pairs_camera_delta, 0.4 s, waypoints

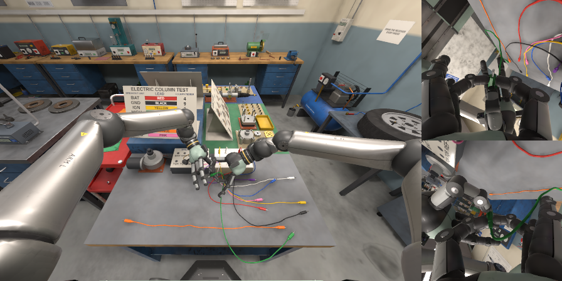R 9 147 591, -82 52 26, 50 86 -14, 6, tips 0 -15 129, 23 86 142, 0 9 131, -23 79 144. L 2 155 596, 50 85 -16, 51 -14 85, 9, tips 0 15 127, 23 -77 145, 0 -11 130, -23 -77 145. Base. Head 0 44. Camera 688, 0 -72 -70

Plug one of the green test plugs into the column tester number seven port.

R: position x=+2 y=-3 z=+3 rotation rx=-0.5 ry=+1.7 rz=+0.4 grip=-6 thumb thumb_x=+0 thumb_y=+19 thumb_z=-13 index index_x=+0 index_y=+0 index_z=+0 middle middle_x=+0 middle_y=-28 middle_z=-24 ring ring_x=+0 ring_y=+0 ring_z=+0 | L: position x=-44 y=+2 z=+14 rotation rx=+1.5 ry=-1.0 rz=+1.2 grip=+10 thumb thumb_x=+0 thumb_y=+4 thumb_z=+1 index index_x=+0 index_y=-21 index_z=-13 middle middle_x=+0 middle_y=-6 middle_z=+0 ring ring_x=+0 ring_y=-21 ring_z=-12 | base forward=+0 left=+0 turn_left=+0.0 | head pan=-0.1 tilt=+0.0
